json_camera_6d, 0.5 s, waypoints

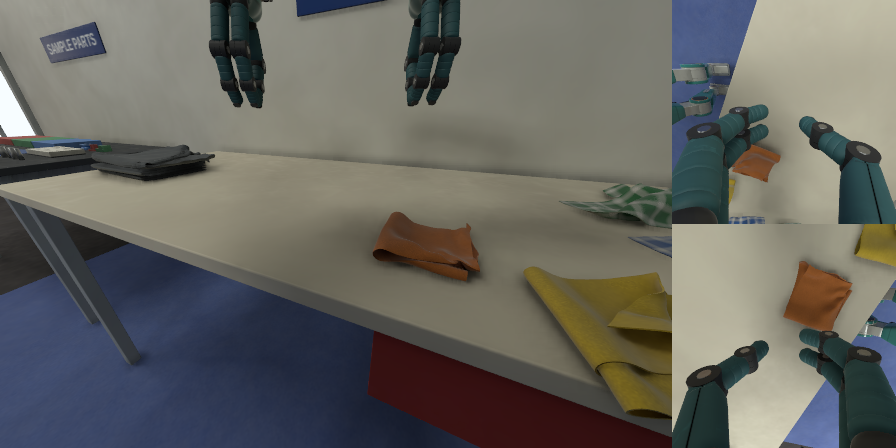R 117 -186 316, -1 90 44, 0 44 -90, 31, tips 0 -25 146, 12 24 146, -12 24 147. L -122 -185 319, -1 90 44, 0 -44 90, 31, tips 0 25 146, 12 -24 147, -12 -24 147. Base. Head 0 26. Camera 975, 0 -90 -44
{"right": {"position": [0.117, -0.186, 0.316], "rotation": [1.000, 0.008, 0.005, 0.001, 0.437, -0.900], "gripper": 0.031, "thumb": [0.000, -0.025, 0.146], "index": [0.012, 0.024, 0.146], "middle": [-0.012, 0.024, 0.147]}, "left": {"position": [-0.122, -0.185, 0.319], "rotation": [-1.000, -0.008, -0.002, 0.002, -0.438, 0.899], "gripper": 0.031, "thumb": [0.000, 0.025, 0.146], "index": [0.012, -0.024, 0.147], "middle": [-0.012, -0.024, 0.147]}, "base": [0.000, 0.000, 0.000], "head": [0.000, 0.451]}

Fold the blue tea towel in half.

{"right": {"position": [0.117, -0.186, 0.316], "rotation": [1.000, 0.008, 0.006, 0.001, 0.437, -0.900], "gripper": 0.032, "thumb": [0.000, -0.025, 0.146], "index": [0.012, 0.024, 0.146], "middle": [-0.012, 0.024, 0.147]}, "left": {"position": [-0.121, -0.185, 0.319], "rotation": [-1.000, -0.007, -0.004, -0.001, -0.438, 0.899], "gripper": 0.031, "thumb": [0.000, 0.025, 0.146], "index": [0.012, -0.024, 0.147], "middle": [-0.012, -0.024, 0.146]}, "base": [-0.003, -0.021, -0.024], "head": [0.000, 0.451]}
